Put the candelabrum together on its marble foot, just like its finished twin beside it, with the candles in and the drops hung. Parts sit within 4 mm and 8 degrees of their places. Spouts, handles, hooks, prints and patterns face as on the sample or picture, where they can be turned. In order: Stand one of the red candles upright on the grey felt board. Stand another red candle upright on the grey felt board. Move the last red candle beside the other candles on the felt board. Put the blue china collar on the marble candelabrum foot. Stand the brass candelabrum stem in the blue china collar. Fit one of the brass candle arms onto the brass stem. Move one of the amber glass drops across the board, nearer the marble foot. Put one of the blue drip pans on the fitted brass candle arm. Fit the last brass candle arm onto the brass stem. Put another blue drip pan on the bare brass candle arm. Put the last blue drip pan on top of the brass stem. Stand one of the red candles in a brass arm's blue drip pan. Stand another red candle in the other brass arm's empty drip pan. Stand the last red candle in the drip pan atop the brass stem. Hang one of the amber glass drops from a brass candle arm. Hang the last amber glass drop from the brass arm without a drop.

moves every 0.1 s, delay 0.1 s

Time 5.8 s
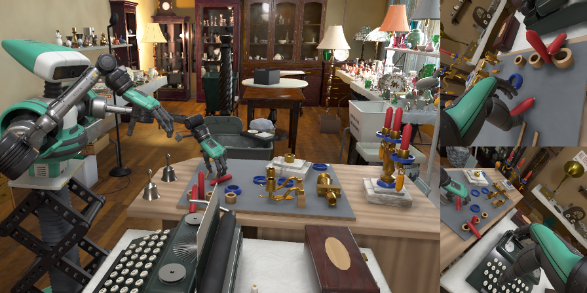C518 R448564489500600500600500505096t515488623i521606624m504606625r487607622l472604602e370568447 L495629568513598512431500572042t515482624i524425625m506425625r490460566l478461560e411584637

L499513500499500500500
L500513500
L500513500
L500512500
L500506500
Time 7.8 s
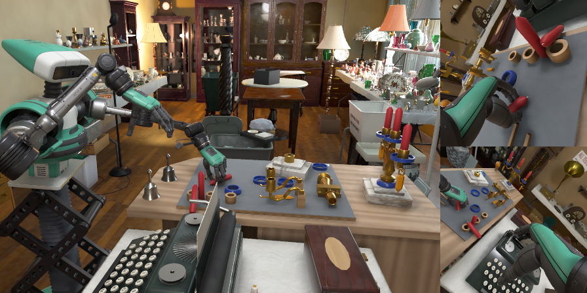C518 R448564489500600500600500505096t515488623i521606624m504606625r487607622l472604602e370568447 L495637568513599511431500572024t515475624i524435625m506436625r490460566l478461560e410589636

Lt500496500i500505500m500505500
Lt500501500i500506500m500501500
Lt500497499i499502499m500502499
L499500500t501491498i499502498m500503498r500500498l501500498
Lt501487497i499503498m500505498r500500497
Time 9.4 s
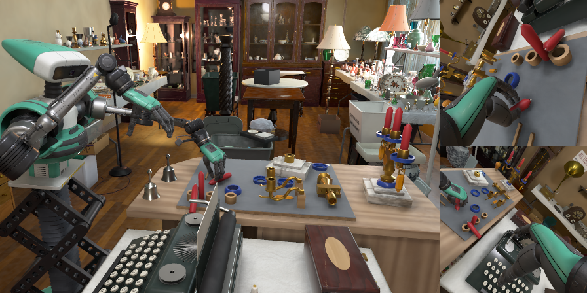C518 R448564489500600500600500505096t515488623i521606624m504606625r487607622l472604602e370568447 L494632568513599511431501572007t516465622i523443625m506443624r490459558l479460553e410587637

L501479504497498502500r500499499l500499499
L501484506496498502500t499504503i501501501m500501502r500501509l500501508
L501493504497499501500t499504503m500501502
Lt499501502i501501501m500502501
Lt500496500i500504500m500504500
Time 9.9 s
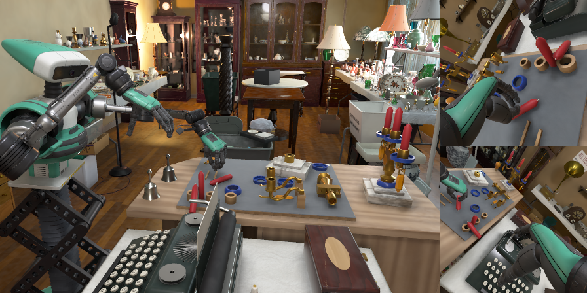C518 R448564489500600500600500505096t515488623i521606624m504606625r487607622l472604602e370568447 L495624570510599507429502571003t515464624i524446625m506446625r490460564l478461558e410584639

Lt500503500i500494500m500493500r500500501
L500503500t500510500i500487500m500486500
L500505500499501501500t500516500i500482501m500484500
L501506499499501502500t500516500i500484500m500484500
L501506498499501502500
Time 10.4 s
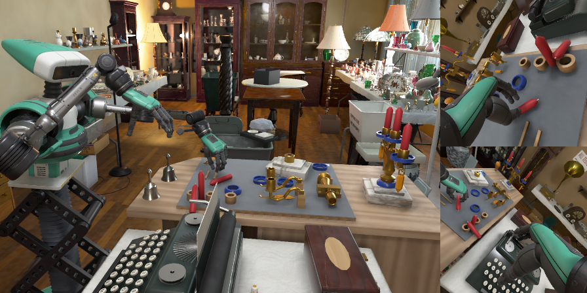C518 R448564489500600500600500505096t515488623i521606624m504606625r487607622l472604602e370568447 L495625569510599506430502571021t515471624i524435625m506435625r490460566l478461560e410585638

L501507499t500505500
L501506499500501501500
L500506500500502501500
L500506499499501501500
L501506499499501502500
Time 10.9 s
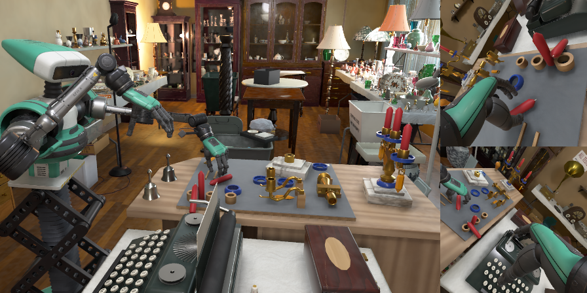C518 R448564489500600500600500505096t515488623i521606624m504606625r487607622l472604602e370568447 L495629569507600505431501573041t515482624i524425625m506425625r490460566l478461560e410586636

L501505499
hold
hold
hold
L499504500
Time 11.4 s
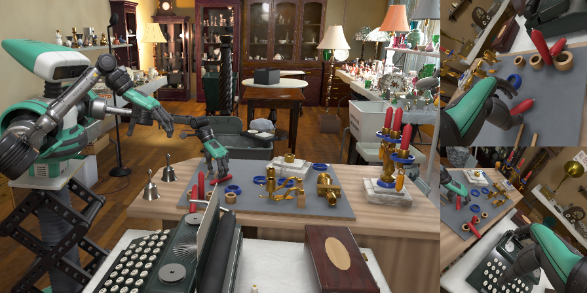C518 R448564489500600500600500505096t515488623i521606624m504606625r487607622l472604602e370568447 L496631568505600504432500573041t515482624i524425625m506425625r490460566l478461560e410587634

L499508500500501500500
L499509500
L500508500
L500508500
L500509500
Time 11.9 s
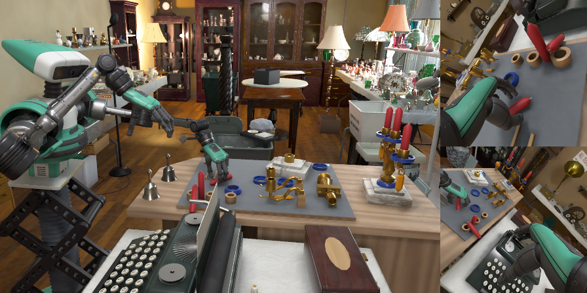C518 R448564489500600500600500505096t515488623i521606624m504606625r487607622l472604602e370568447 L495635568505600504433500574041t515482624i524425625m506425625r490460566l478461560e410589634

L499509500
L499507500
L500504500
hold
hold
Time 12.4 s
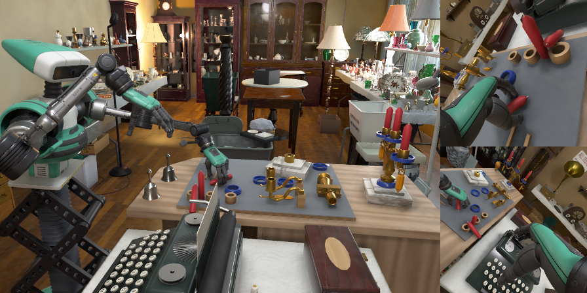C518 R448564489500600500600500505096t515488623i521606624m504606625r487607622l472604602e370568447 L495639568505600504433500574041t515482624i524425625m506425625r490460566l478461560e410590634

hold
L500501500
L500502500
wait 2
Lt500497500i500502500m500502500
Lt500494500i500504500m500504500
Lm500504500
Li500504500m500504500
Lt500494499i500504500m500504500
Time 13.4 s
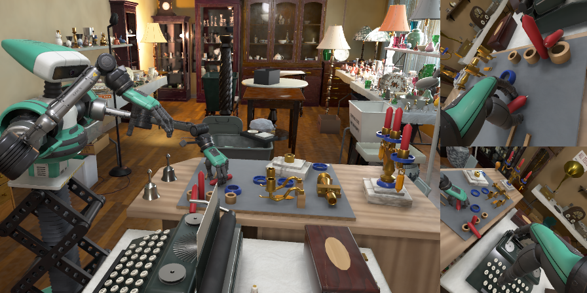C518 R447564489500600500600500505096t515488623i521606624m504606625r487607622l472604602e370568447 L495639568505600504433500574037t515481625i524429625m506429625r490460566l478461560e410591634

Li500504500m500504500
Lt500494500i500504500m500504500
Li500504500m500504500
Lt500497500i500504500m500504500
Lt500495500i500505500m500504500
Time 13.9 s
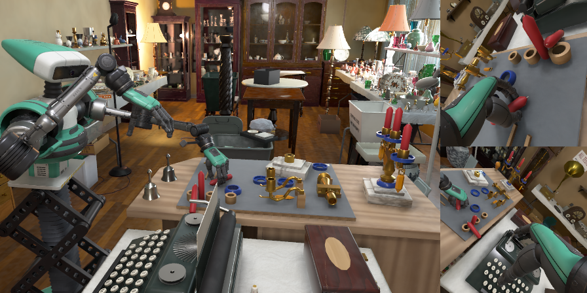C518 R448564488500600500600500505096t515488623i521606624m504606625r487607622l472604602e370568447 L495639568505600504433500574025t515474625i524433625m506435625r490460566l478461560e410591634

Lt500495500i500505500m500504500
Lt501500500i500506500m500499500
Lt500501500i499507500m500499500
Li499508500
Li499509499
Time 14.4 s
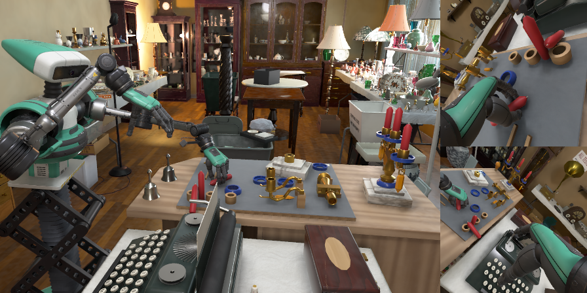C518 R448564488500600500600500505096t515488623i521606624m504606625r487607622l472604602e370568447 L496638568506600504432501574022t515473625i524437627m506436625r490460566l478461560e410590634

Li500511499
Lt500495499i499507498m500501500
Lt501488498i499508497m500504499r500500498l501500499
Lt502483496i498510496m500506498r500500497l501500497
Lt502483495i498512495m500506497r500500497
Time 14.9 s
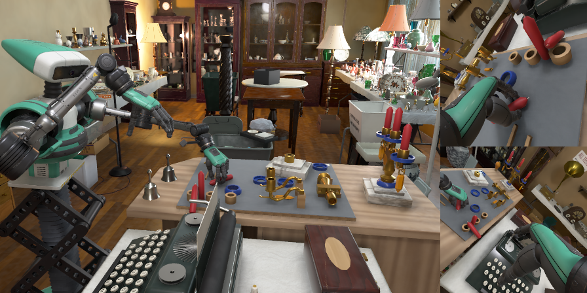C518 R448564489500600500600500505096t515488623i521606624m504606625r487607622l472604602e370568447 L496638568506600504432501574018t514472625i525439627m506437625r490460565l479461559e410591634

Li497514495m500507497r500500497l501500497
Lr500500497
Li497513496r500500497l500500498
L499503502t503484496m499507498r500500497l500500498
hold
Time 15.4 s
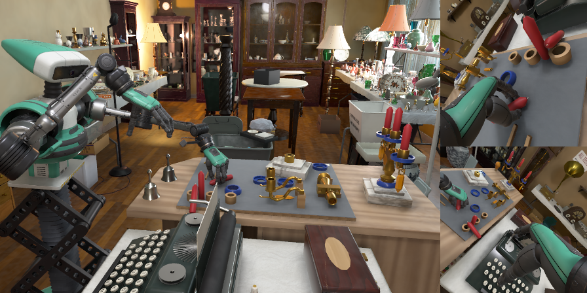C518 R447564488500600500600500505096t515488623i521606624m504606625r487607622l472604602e370568447 L496639568506600504432501574017t514471624i525440627m507438625r490460560l479461555e410591634

L499502502r500499497l500499498
L499494502
L500485502
L500478500r500499499l500499499
L500477500
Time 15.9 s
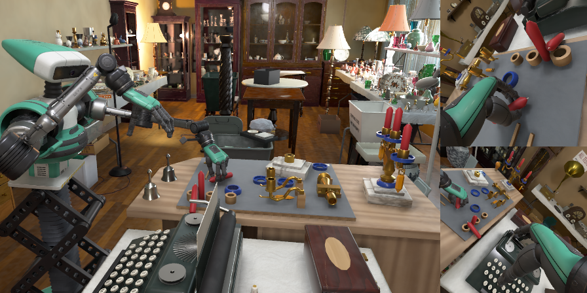C518 R448564489500600500600500505096t515488623i521606624m504606625r487607622l472604602e370568447 L496634568505600504432500574017t515472625i525440627m506438625r490459557l478460552e410589634

L500478503497498501500
L502480507494496503500t503483495r500499499l500499499
L503486512489495504500e499498513
L504492516486493505500
L504495518484492506500
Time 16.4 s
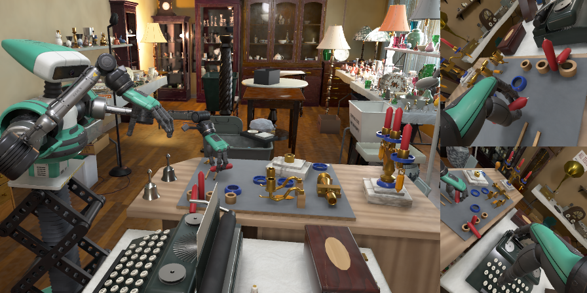C518 R448564488500600500600500505096t515488623i521606624m504606625r487607622l472604602e370568447 L496625572501600492428506569017t515472625i525440627m506438625r490458556l478458551e410586638

L503496517484492507500
L503496517484492507500
L504496517484491506500
L504496518484491506500
L503496517484492506500
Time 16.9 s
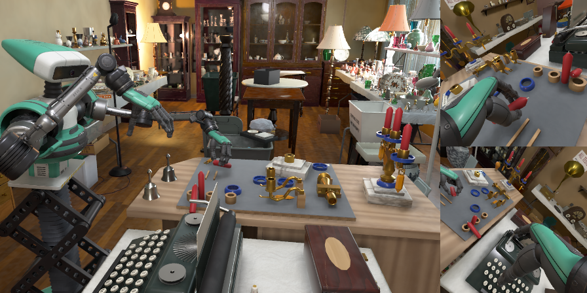C518 R448564489500600500600500505096t515488623i521606624m504606625r487607622l472604602e370568447 L498622580493592462417515553017t515472625i525440627m506438625r490458556l478458551e407591646

L503496517484492506500
L503497517484491506500
L503497517484491506500
L503497517484492506500
L503497517484492507500
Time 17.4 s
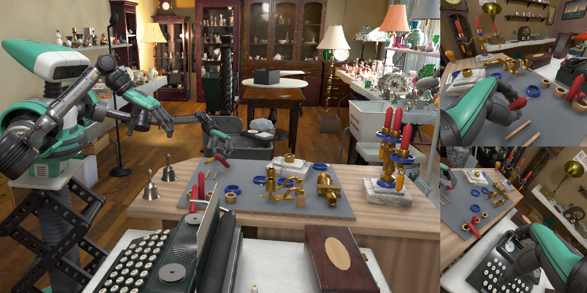C518 R448564489500600500600500505096t515488623i521606624m504606625r487607622l472604602e370568447 L500619588492575435408519534017t515472625i525440627m506438625r490458556l478458551e403598653

L503497517484492507500
L502497516484492506500
L502498516484491506500e490511509
L502498516484491506500e490510508
L502497516483492506500e491511506
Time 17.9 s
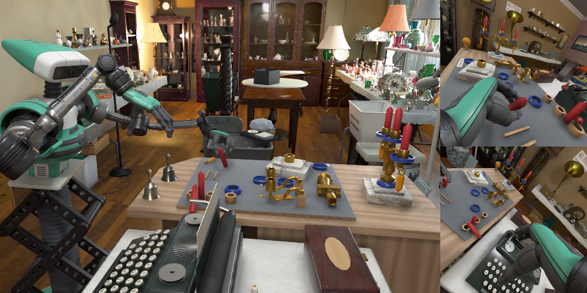C518 R448564489500600500600500505096t515488623i521606624m504606625r487607622l472604602e370568447 L501617596496551414402514513017t515472625i525440627m506438625r490458556l478458551e398604657

L502497515483492506500
L502498515484492506500
L502497515484492506500t504483495r499499500
L502499515485492506500
L501501513486492505500
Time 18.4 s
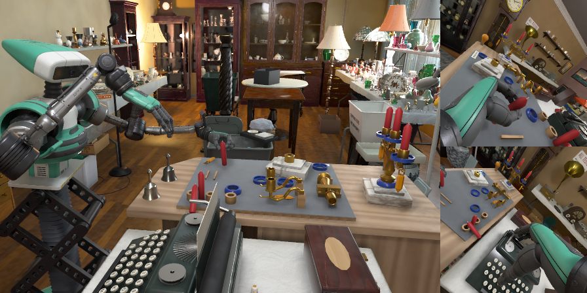C518 R448564489500600500600500505096t515488623i521606624m504606625r487607622l472604602e370568447 L503615604506523403400504495017t515472625i525440627m506439625r490457556l478458551e393610659

L501504511488493504500
L501510507492496503500
L501513504495498502500
L500509501497499501500
hold
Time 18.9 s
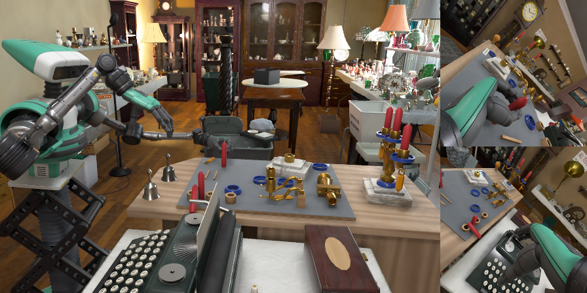C518 R448564489500600500600500505096t515488623i521606624m504606625r487607622l472604602e370568447 L504618609514507401401496486017t515472625i525440627m506439625r490457556l478458551e389616658

hold
hold
L500500500501500500500
L500502500503500500500
L500503500503500499500
L499503499502500499500
